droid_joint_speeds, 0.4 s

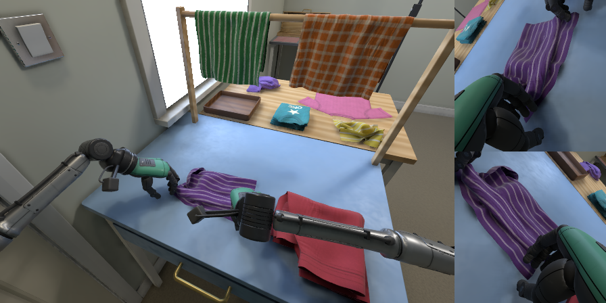R joints 64 30 -83 116 21 -82 78, 448 18 802, 3 4 -100, 99 13 4, 25, tips 15 27 124, 21 66 125, 4 67 126, -13 67 122, -27 70 109. L joints 31 48 -22 96 78 -70 -41, 514 240 803, 0 -3 -100, -52 86 -3, 24, tips 15 -27 124, 21 -67 125, 4 -67 126, -13 -68 122, -28 -70 109. Torso joints 222. Base. Head 6 32. Camera 156 9 1281, 76 8 -65, 10 -100 -1

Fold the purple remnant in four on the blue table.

[0.02, -0.02, 0.02, -0.10, 0.04, 0.07, -0.05, 0.74, 0.000, 0.000, 0.000, 0.000, 0.000, 0.000, 0.000, 0.000, 0.000, 0.000, 0.000, 0.000, 0.000, 0.000, 0.000, 0.17, -0.14, -0.10, -0.15, -0.09, -0.03, 0.01, 0.74, 0.000, 0.000, 0.000, 0.000, 0.000, 0.000, 0.000, 0.000, 0.000, 0.000, 0.000, 0.000, 0.000, 0.000, 0.000, 0.000, 0.000, 0.000, 0.000, 0.00, 0.00]
